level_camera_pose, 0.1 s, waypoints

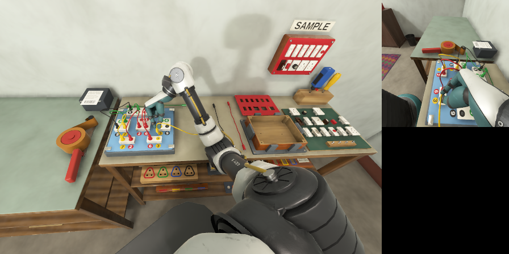R -117 444 375, 3 85 -53, -97 16 20, 0, tips 14 36 126, 18 51 125, 7 45 66, -10 41 59, -22 41 53. Base. Head -38 46. Camera 578, 4 77 64, 100 -5 0
R471611344503585447403516520000t500500500i500500500m500500500r500500500l500500500 B500500500 E500500

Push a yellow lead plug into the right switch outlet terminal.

R471610344503585448403516520000t502514496i501491497r500500501 E501500
